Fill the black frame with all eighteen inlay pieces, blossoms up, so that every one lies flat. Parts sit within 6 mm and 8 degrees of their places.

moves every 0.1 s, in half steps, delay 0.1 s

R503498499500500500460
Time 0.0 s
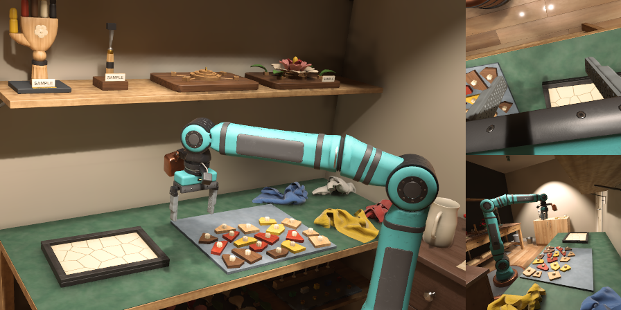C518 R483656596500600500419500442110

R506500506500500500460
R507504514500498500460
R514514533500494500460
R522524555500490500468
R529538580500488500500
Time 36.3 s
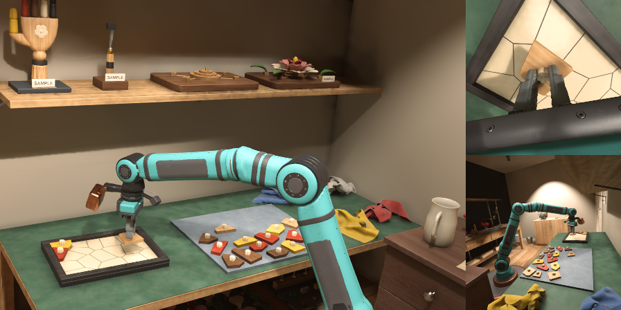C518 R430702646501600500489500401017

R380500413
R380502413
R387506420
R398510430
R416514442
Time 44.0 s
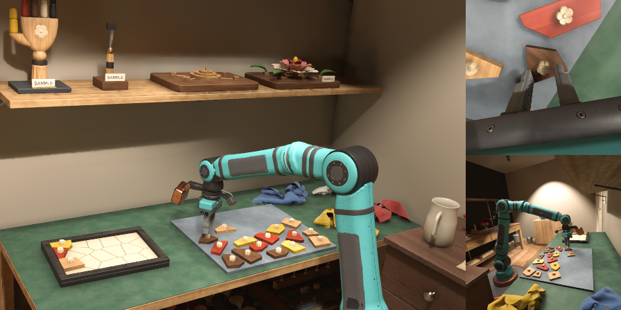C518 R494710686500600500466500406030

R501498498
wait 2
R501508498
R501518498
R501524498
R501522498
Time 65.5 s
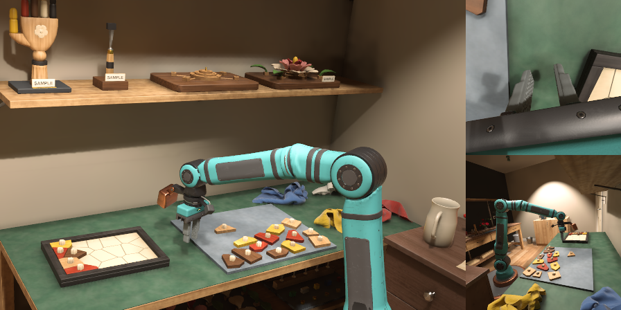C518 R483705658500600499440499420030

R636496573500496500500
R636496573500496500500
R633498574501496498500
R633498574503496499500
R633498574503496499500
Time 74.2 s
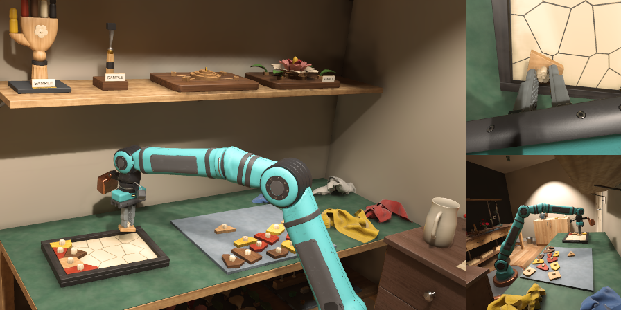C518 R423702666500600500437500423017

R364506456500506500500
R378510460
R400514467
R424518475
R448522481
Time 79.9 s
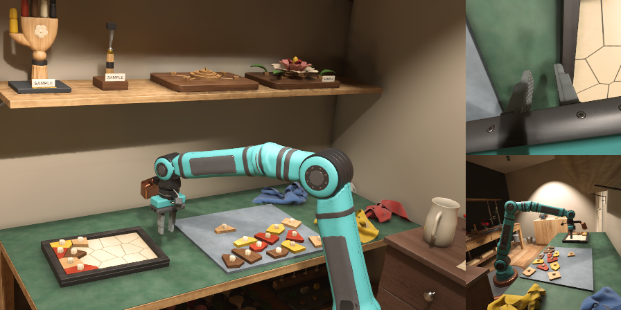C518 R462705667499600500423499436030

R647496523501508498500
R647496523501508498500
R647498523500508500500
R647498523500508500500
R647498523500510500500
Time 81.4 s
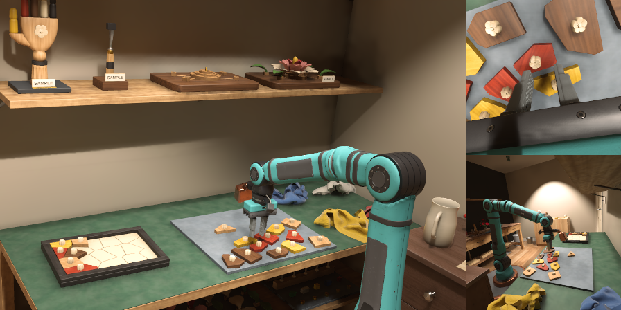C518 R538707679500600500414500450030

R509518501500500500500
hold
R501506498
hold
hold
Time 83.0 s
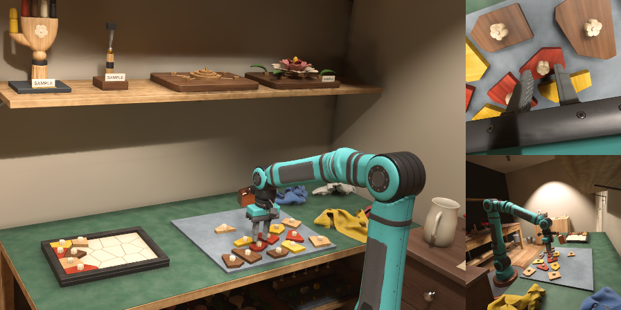C518 R540711680500600500413500450030

R501516498
R501522498
R501522498
R501518498
R501512498
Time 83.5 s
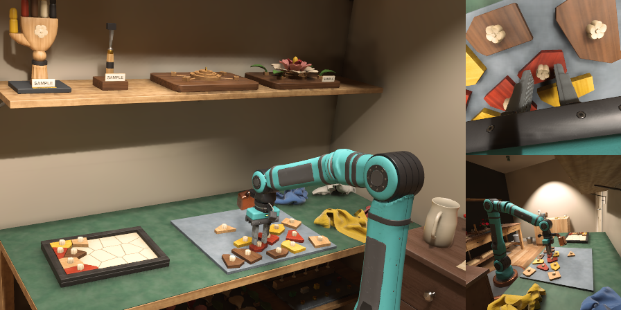C518 R540714680500600500413500450030

hold
hold
hold
R501498498500500500470
hold
hold
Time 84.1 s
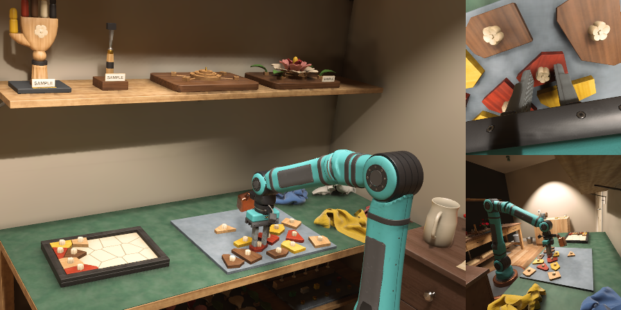C518 R540716680500600500413500450022

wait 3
R501486498
R498474499
R491456496500496500500
R477446492500490500500
R451442488500478500500
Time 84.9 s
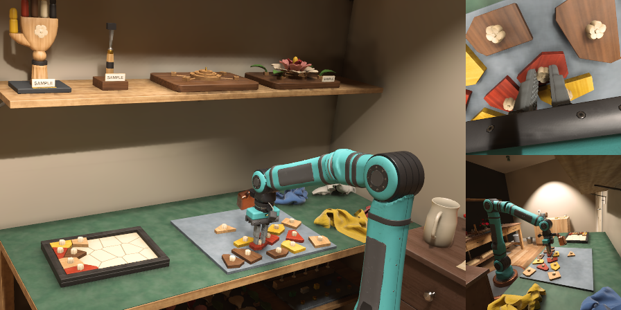C518 R540713680500600500414500450017

R426446481500468500500
R399458476500456500500
R381468471500448500500
R367480467499442502500
R363486465499440502500
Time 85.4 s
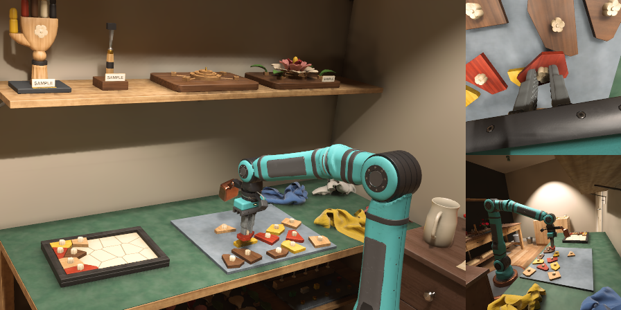C518 R525704676500600500427501432017

R361492465499438502500
R359494464499438502500
R359498464499438502500
R359498464499440502500
R361498465499440502500
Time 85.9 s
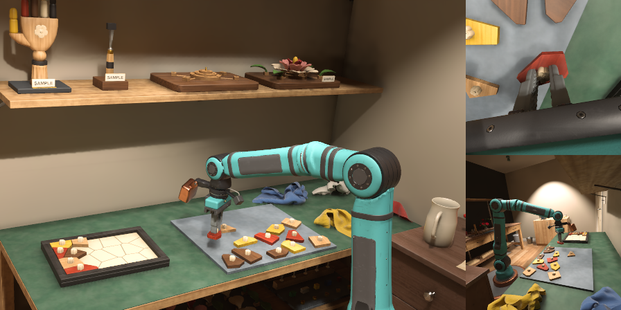C518 R498702670500600500461500408017

R361498465499438502500
R361498465499438502500
R358500466499438502500
R360500467499440502500
R361498465500440500500
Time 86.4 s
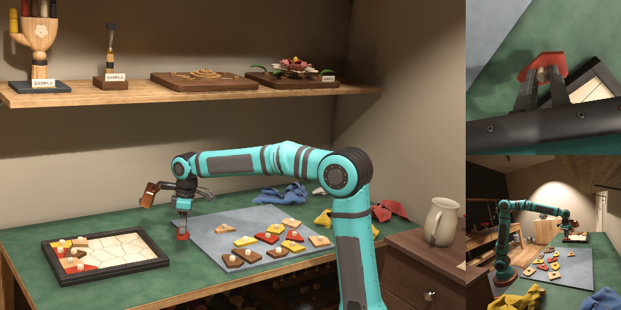C518 R470702664500600500502500400017

R362498466500438500500
R361498465499438502500
R362498466499438502500
R362498466499440502500
R361496465499440502500
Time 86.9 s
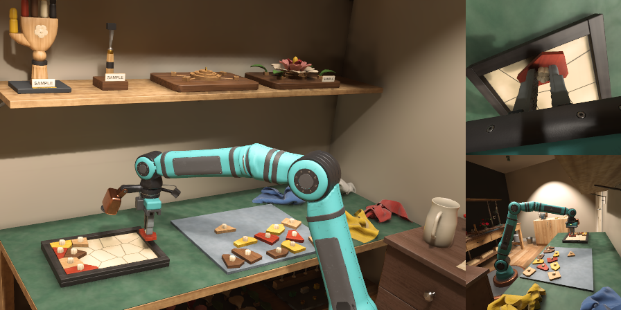C518 R443702657501600500542500409017

R362498466499440502500
R362500466499438502500
R364502467500438500500
R373506468500444500500
R385510472500450500500
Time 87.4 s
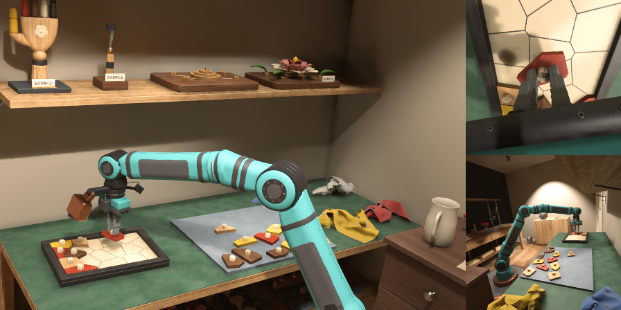C518 R415702651501600500576499435017

R406514476501458503500
R426518481501466503500
R449520486501476503500
R469524492500486500500
R486522496
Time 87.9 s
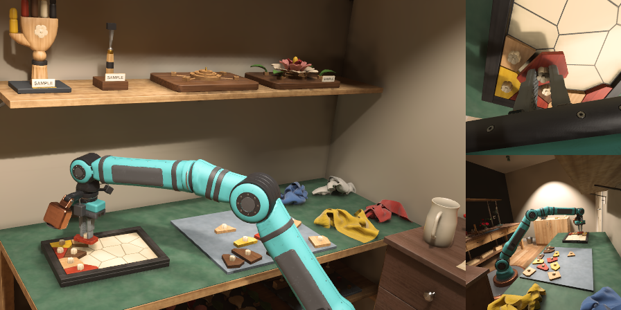C518 R396706646500600500591500458017

R494520498
R498512499
hold
hold
hold
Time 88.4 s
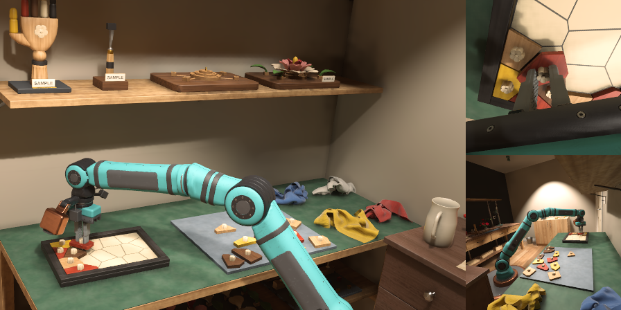C518 R394710646501600500592499461017

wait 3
R504496500
hold
R504494500
hold
hold
R504500498
R504504498
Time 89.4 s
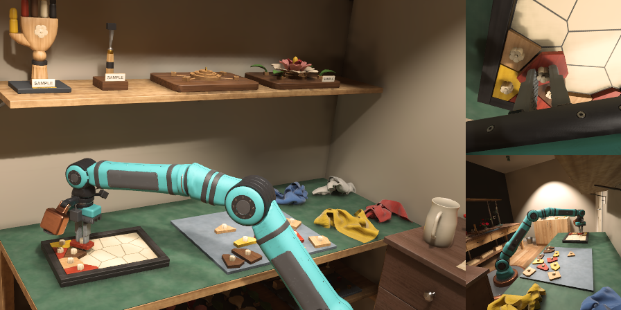C518 R394710646501600500592499461017

R504508498
R503512499
R503514499
R502514501
R502510501
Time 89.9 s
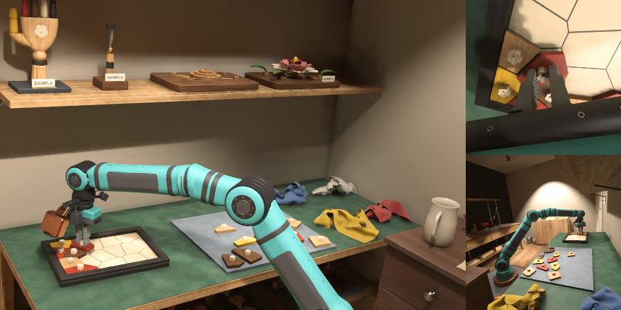C518 R394712646501600500592499461017

R503506499
R503502499
hold
hold
R503498499500500500513
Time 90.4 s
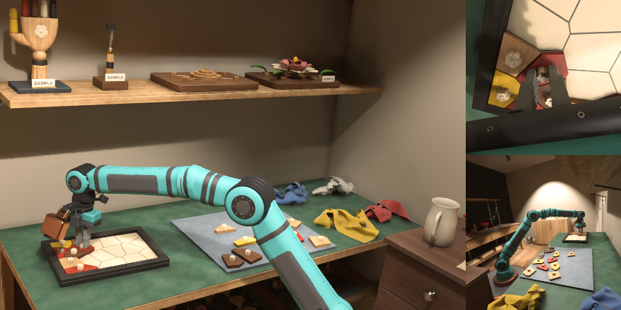C518 R394714646501600500592499461017

hold
hold
hold
R503494499
R503484499
R504470500
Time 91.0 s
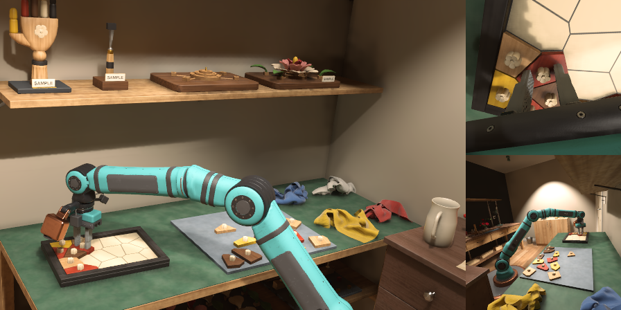C518 R394714646501600500592499461030

R512462503
R526460512
R550462522
R574466533
R601472543
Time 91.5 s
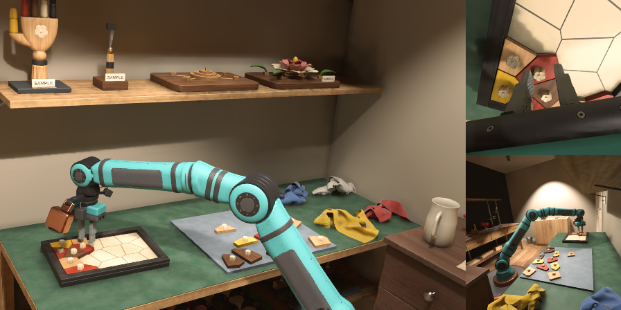C518 R399708648501600500592499461030

R621478552
R632486556
R639490561
R639494561
R639496561500502500500
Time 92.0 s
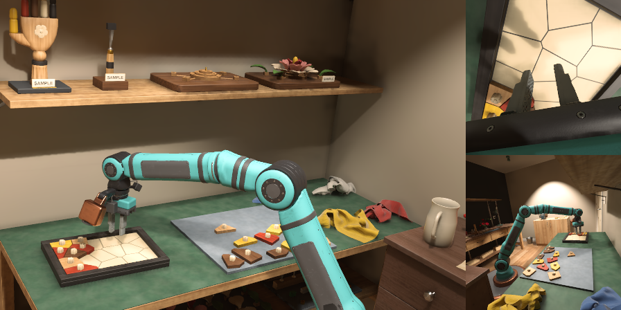C518 R422705658500600500592500461030

R639496561
R640496559
R640496559
R641496562
R641496562
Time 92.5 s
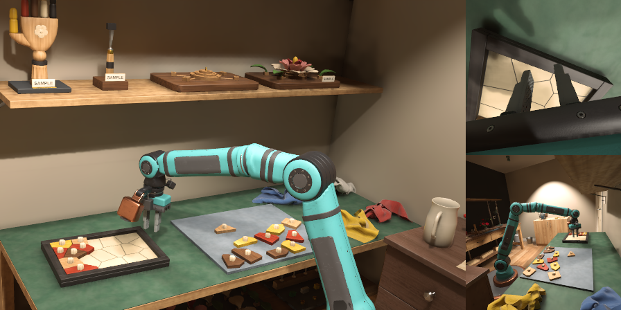C518 R449705670500600500592500460030

R639496561500502500500
R640498559500504500500
R640498559
R639498561501504498500
R639496561
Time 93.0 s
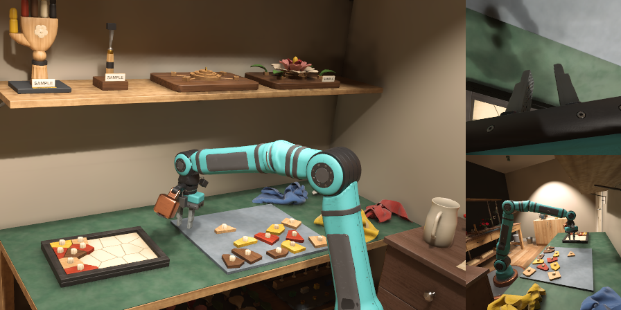C518 R476705682499600499591500459030

R639496561
R639496561
R639496561
R639498561
R639498561
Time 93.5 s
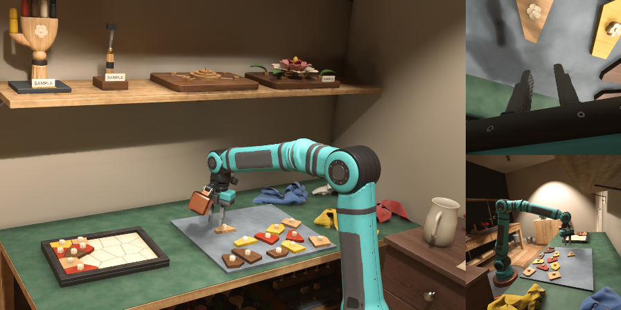C518 R503705694500600500591500458030

R639498561
R639498561
R639498561
R639498561
R638498560
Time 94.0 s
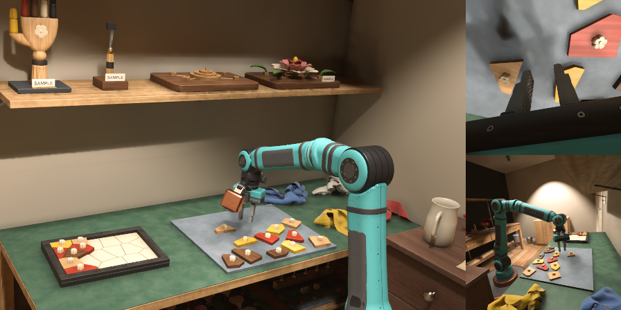C518 R530705706500600500591500458030

R628502556
R615506550
R594510542
R575512531
R551514521
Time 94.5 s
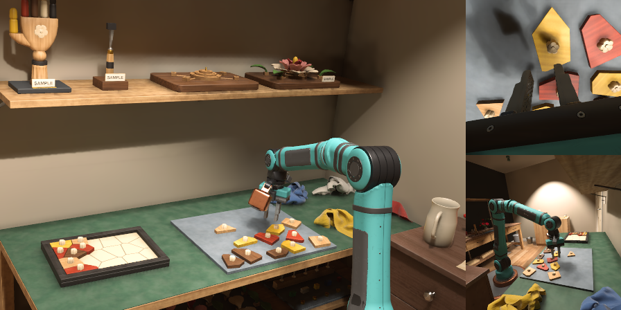C518 R553706716500600500591500458030

R533516512
R517518506
R508518503
hold
hold
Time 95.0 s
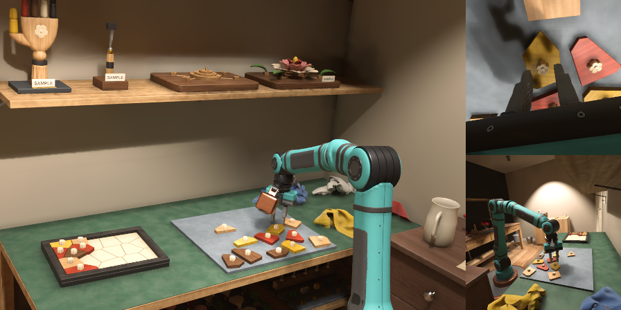C518 R559710719500600500591500458030

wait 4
R498498496
hold
R498498496
hold
hold
